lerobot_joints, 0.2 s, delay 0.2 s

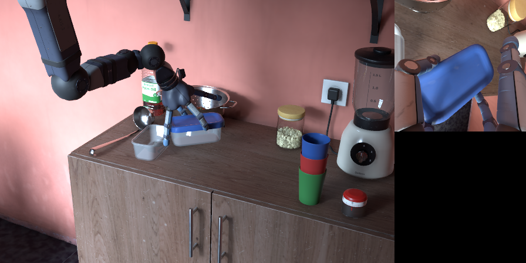R joints 10 6 95 40 -68 70, 411 -183 153, 41 -32 -85, -53 -84 6, 100, tips 0 -61 147, 102 0 139, 0 55 147, -111 0 133. Torso joints 610. Base. Camera -906 -849 790, 81 41 -41, 45 -89 1
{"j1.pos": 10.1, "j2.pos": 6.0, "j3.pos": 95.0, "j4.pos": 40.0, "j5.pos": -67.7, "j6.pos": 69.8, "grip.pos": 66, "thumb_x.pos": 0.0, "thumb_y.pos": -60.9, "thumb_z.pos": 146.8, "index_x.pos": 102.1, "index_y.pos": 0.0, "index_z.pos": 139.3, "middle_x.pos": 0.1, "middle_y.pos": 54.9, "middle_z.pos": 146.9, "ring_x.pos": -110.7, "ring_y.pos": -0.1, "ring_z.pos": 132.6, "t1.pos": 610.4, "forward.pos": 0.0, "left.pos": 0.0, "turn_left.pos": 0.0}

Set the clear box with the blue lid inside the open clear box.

{"j1.pos": 15.0, "j2.pos": 0.2, "j3.pos": 102.1, "j4.pos": 1.2, "j5.pos": -70.0, "j6.pos": 79.1, "grip.pos": 57, "thumb_x.pos": 0.0, "thumb_y.pos": -51.3, "thumb_z.pos": 146.8, "index_x.pos": 103.7, "index_y.pos": 0.0, "index_z.pos": 138.0, "middle_x.pos": -0.5, "middle_y.pos": 40.5, "middle_z.pos": 144.8, "ring_x.pos": -111.1, "ring_y.pos": -0.1, "ring_z.pos": 132.9, "t1.pos": 610.5, "forward.pos": 0.0, "left.pos": -0.3, "turn_left.pos": 0.0}
